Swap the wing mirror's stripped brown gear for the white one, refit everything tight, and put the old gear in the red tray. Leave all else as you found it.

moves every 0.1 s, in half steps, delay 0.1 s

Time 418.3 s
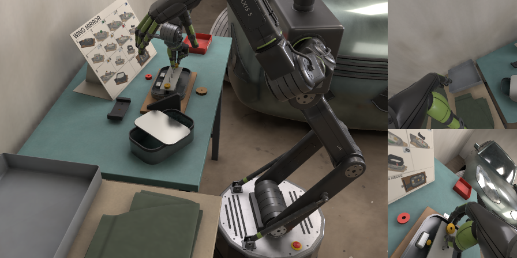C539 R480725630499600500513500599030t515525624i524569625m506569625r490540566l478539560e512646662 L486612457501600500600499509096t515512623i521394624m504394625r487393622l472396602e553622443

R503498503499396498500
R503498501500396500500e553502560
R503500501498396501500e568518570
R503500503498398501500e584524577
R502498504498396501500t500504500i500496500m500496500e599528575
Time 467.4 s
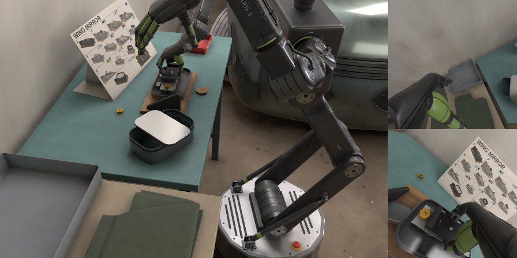C539 R477724611499600501402499518051t515514624i524579625m506580625r490543556l478542551e522645674 L486612457501600500600499509096t515512623i521394624m504394625r487393622l472396602e553622443

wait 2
Rt501516498i499492499m499492498
Rt500505500i500498500m500498500
Rt500499500i500501500m500501500
Rt500497500i500503500m500504500
Rt500495500i500505500m500505500
Rt500494500i500507500m500506500r500500503l500500503
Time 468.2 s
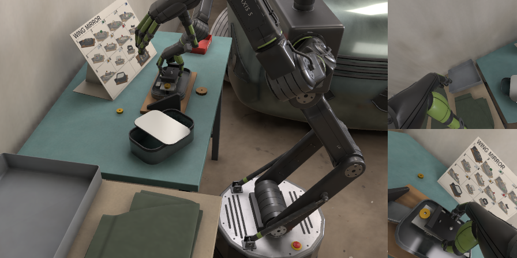C539 R477724611499600501402499518055t516512624i524581625m506581625r490543556l478542551e522645674 L486612457501600500600499509096t515512623i521394624m504394625r487393622l472396602e553622443

Rt499496500i500504500m500503500r500498506l501498505
Rt499499500r501496505l501497506
Rr500498505l500499503
Rr500501503l500500502
Rr500501503l500500502
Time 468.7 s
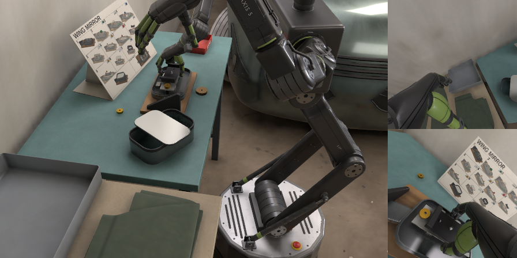C539 R477724611499600500402499518065t515507624i524587625m506586625r490540562l478540557e522645674 L486612457501600500600499509096t515512623i521394624m504394625r487393622l472396602e553622443

Rr500500502
hold
R501494502t500499500i499501500m500502500r500499501
R503476501l501499501
R502456499m500501500
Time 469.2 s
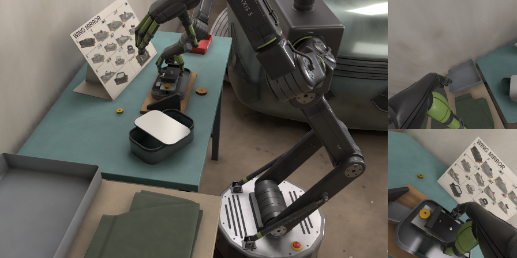C539 R477723611499600501402499518065t515507624i524587625m506587625r490540566l478540559e522645674 L486612457501600500600499509096t515512623i521394624m504394625r487393622l472396602e553622443

R499440498t500499500
R490438493
R468454473
R443476451t500507500i500492500m500493500
R425490435t500512500i500487500m500488500
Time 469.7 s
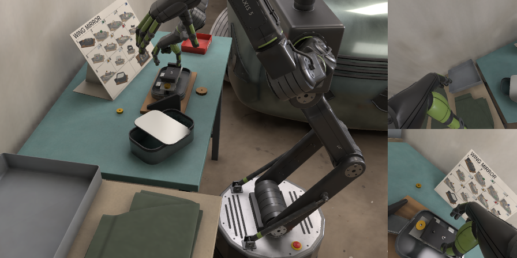C539 R472710606499600500402499518066t515506625i523587625m506588625r490540566l479539560e522639673 L487611458501600500600499509096t515512623i521394624m504394625r487393622l472396602e553622443

R418496427i500487500m500488500e439490417
R417498425500498500500t500510500i500493500m500489500e444494413
R417496425t500503500i500496500m500495500e450502413
R418496427t500503500i500497500m500496500e455508408
R418498429t500499500i501500500m500499500
